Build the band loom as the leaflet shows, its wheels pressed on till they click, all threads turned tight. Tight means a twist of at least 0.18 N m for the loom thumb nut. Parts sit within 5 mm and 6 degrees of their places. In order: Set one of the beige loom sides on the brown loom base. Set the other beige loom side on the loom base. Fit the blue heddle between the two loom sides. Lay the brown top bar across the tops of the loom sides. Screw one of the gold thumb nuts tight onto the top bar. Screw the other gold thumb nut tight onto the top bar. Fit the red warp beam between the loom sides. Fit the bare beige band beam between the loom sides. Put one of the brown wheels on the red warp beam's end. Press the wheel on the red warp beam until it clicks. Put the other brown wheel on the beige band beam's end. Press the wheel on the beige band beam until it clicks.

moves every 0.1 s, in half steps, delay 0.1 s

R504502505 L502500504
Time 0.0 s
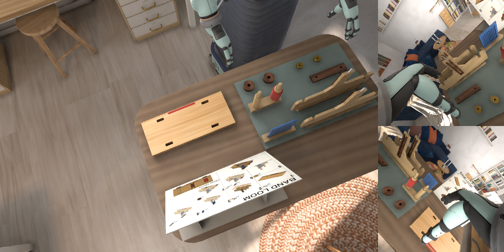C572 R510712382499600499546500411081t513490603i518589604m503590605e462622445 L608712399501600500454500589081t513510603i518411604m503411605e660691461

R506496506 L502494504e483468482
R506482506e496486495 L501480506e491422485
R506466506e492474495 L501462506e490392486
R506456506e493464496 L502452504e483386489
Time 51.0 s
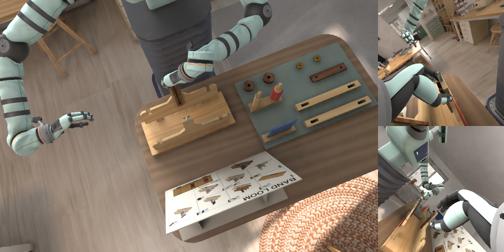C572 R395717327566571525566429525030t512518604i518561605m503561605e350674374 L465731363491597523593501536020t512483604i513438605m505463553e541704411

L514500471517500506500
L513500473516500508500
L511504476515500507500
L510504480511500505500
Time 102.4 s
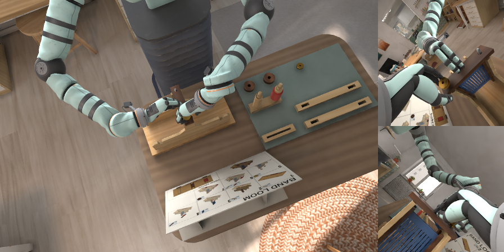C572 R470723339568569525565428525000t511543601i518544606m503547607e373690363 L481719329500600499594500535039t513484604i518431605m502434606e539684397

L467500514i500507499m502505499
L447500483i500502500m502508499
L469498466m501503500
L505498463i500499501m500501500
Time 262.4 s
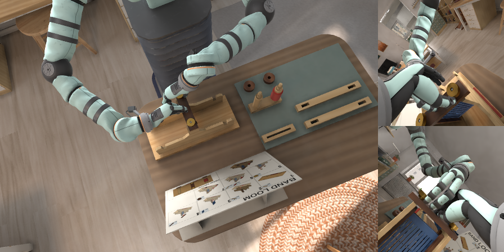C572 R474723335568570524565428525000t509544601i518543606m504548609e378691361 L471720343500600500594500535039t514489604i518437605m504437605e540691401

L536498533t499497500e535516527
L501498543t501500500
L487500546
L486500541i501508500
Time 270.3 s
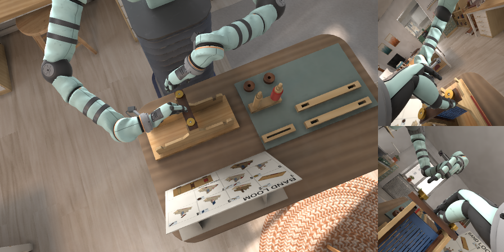C572 R474723335568569525565428525000t510544601i518543606m504548609e378691361 L473709352485599504586511549036t513494605i513427605m505464562e550692407

L525476516517460537500t500496500i500504500
L526484512517460537500t500498500
L526490507516460539500t500494499i500506499m500500499
L528498504516460539500t500501500i500500499m500499500
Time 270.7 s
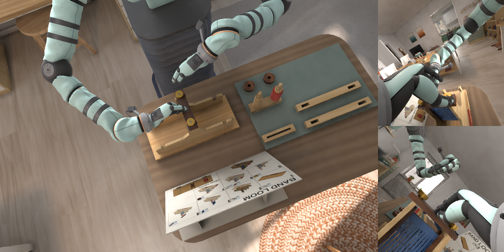C572 R474723335568569525565428525000t510544601i518543606m504548609e378691361 L476703357457590507562524575027t513488605i513432606m505464562e557700418

L526506500517460537500t500495499i500506499m500500499
L524510496517458537500t500501500i500499500m500500501e484556561
L520516494517458537500e470558562
L517520492515458536500e459558559
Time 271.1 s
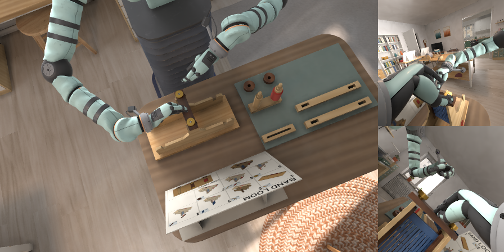C572 R474723335568570525565428525000t510543601i518543606m504548609e378691361 L481703357432573499527527592022t513485604i513437605m505463562e557712431

L511524490516458534500e447558556
L505528489515458536500e433556557
L499532487515458536500e417554556
L491534487516460534500e415544550
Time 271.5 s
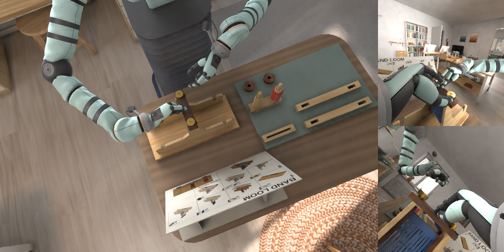C572 R474723335568570525565428525000t510543601i518543606m504548609e378691361 L483708355417553482489517598025t513486604i513435605m505463563e546724444

L487534487513466528500e433528538
L483532486510474521500e448518526
L480528487506484513500e471510512
L480524487503492507500e490502501
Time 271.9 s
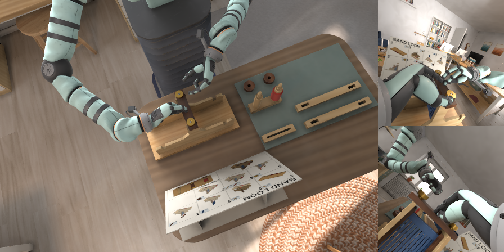C572 R474723335568570525565428525000t510543601i518543606m504548609e378691361 L480715352414537464462502593025t513486604i513435605m505463563e531731453

L481520488e499500494
L483516489e501498491
L485512490500500500500e501498491
L488508490e501498491
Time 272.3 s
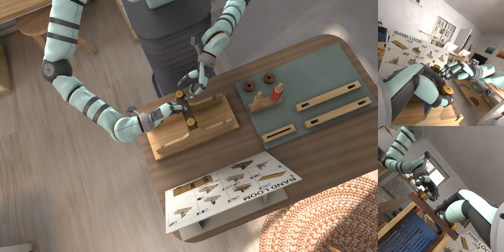C572 R474723335568570525565428525000t510543601i518543606m504548609e378691361 L475720350414534462459500591025t513486604i513435605m505463563e529731452

L493504493e505498492
L496502495e509496494
L500502496e507498497
Le503500499
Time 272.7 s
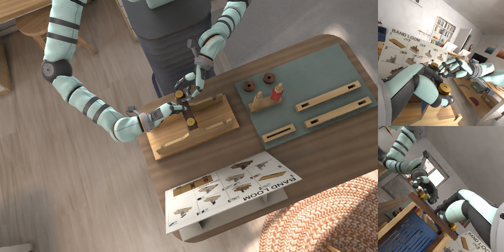C572 R474723335568570525565428525000t510543601i518543606m504548609e378691361 L473721349414534461459500591025t513486604i513435605m505463563e530731450

hold
hold
Lt500498500i500502500e507498497
Lt500495500i500505500
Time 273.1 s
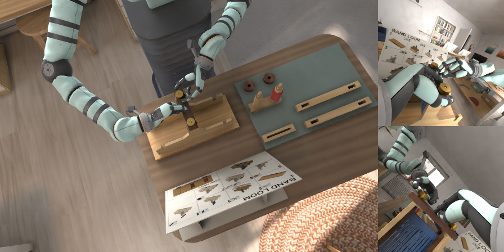C572 R474723335568570525565428525000t510543601i518543606m504548609e378691361 L473721349414534461459500591025t513486604i513435605m505463563e531731450

Le509496497
L501498498t500496500i500504500
Lt500497500i500504500
Lt500497500i500504500
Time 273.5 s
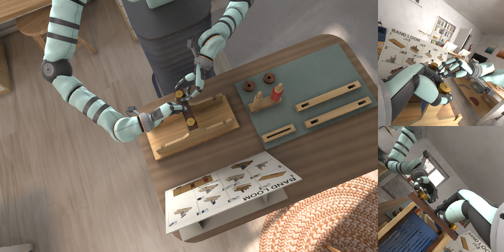C572 R474723335568570525565428525000t510543601i518543606m504548609e378690361 L473721349414534462459500591018t513482604i513440605m505463563e532730450

Lt500497500
Lt500497500i500499500
Lt500496500
Lt500490498i501511498m500500499
Lt502475491i503526491m500500497
Lt504463481i506537480
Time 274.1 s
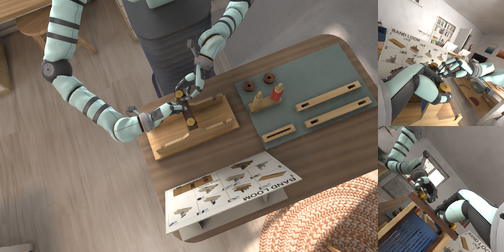C572 R474723335568570525565428525000t510543601i518543606m504548609e378691361 L473721349414534462459500591013t513478604i513441605m505463563e532730450

Lt505463480i508536480m500500497
Lt505462480i508537479m500500497
hold
Lm500500497
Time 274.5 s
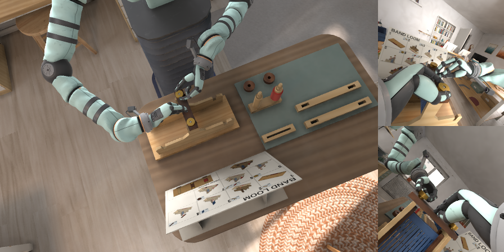C572 R474723335568569525565428525000t510544601i518543606m504548609e378691361 L472721349414534462459500591010t513476604i513444605m505463558e532730450

L507500497500514500500
L508500495500528500500
L510498495502524501500m500500498
hold
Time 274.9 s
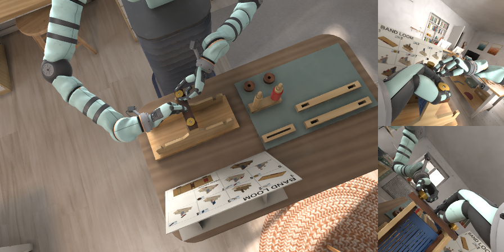C572 R474723335568569525565428525000t510544601i518543606m504549609e378691361 L472721349410534472470500596009t514476604i513444604m505463556e540727445

hold
L506498499500518500500i507536480m500499498
L506498494500532500500
L512500493502522501500
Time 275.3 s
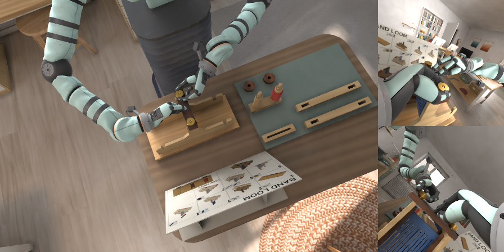C572 R474723335568569525565428525000t510544601i518543606m504549609e378691361 L472721349408534482481500598009t514475604i513444605m505463554e547722441

hold
L507498500
hold
L508498498500502500500
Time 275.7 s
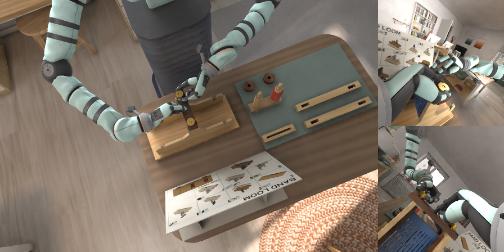C572 R474723335568569525565428525000t510544601i518543606m504549609e378691361 L472721349407534487486500599010t515476604i513445605m505462553e554716436

L507498497500514500500
L503498499500530500500
L509498494500526500500
L515498491t503467482i507537479
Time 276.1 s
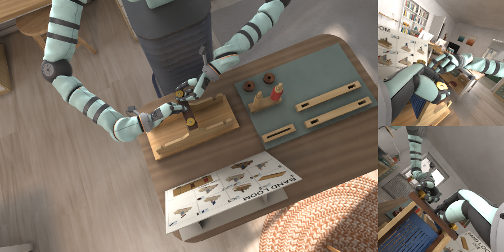C572 R474723335568569525565428525000t510544600i518544606m504549609e378691361 L471721349406534500500501600005t514472603i514446605m505462553e560707428

Rt503497502 L519498496t503467481i506533480
hold
L507500497
hold
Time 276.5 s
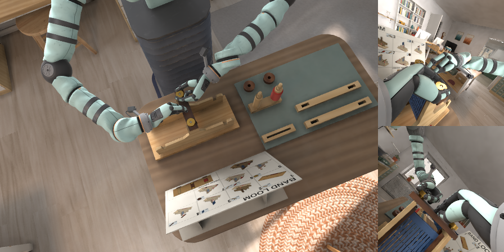C572 R474723335568569524565428525000t510544601i518544606m503550609e379691361 L471721349406534502502501600004t515472603i514448604m505462553e563700424

hold
Lt502470483
hold
L517498496t501482492i503518492
L524496496501500498500t500498500i500502500
L525498497502500497500t500501500i501499500
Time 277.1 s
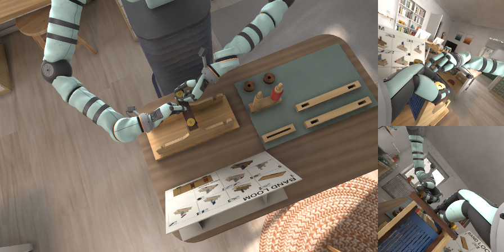C572 R474723335568569524565428525000t510545601i518544606m503550609e379691361 L470721349406534502502501600003t516471603i513449604m505462553e562701424

Lt499500499
L517498496t499499499i501500499
Lt499499499i500501499
L508498498500496500500t497505500i499495500m500501503
